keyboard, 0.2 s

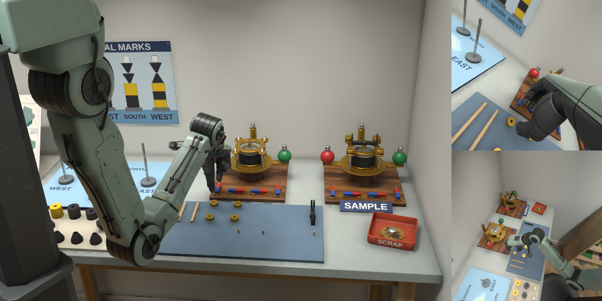R -81 783 1323, 0 100 0, 15 0 99, 40, tips 19 25 148, 31 83 150, 8 84 150, -13 48 79. Base. Camera 878, -3 46 89, 100 6 0

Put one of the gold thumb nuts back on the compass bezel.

> a3 f7 s6 x3 thumb 0 -2 1 index 0 3 1 middle 0 3 1 ring 0 0 3
